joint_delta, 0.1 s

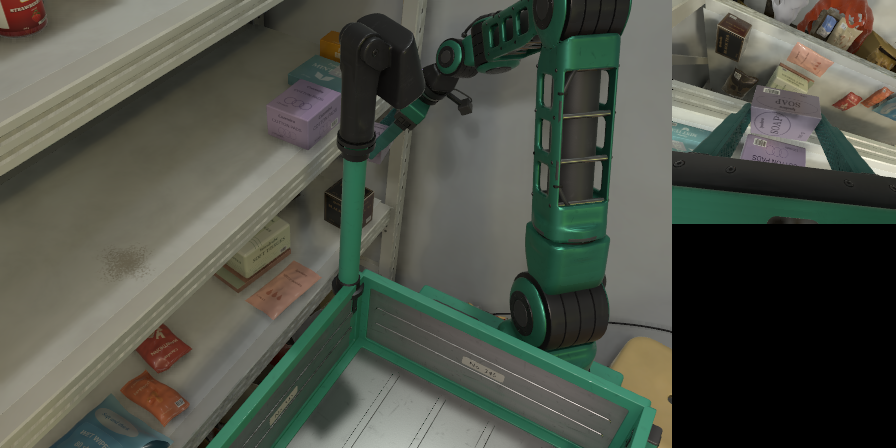R joints -46 16 -6 119 -32 23 -44, 558 434 474, -10 54 -84, -97 -22 -3, 91. Camera -528 -120 1343, 63 38 -68, 53 -85 2

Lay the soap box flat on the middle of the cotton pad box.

R487466517459514557573495
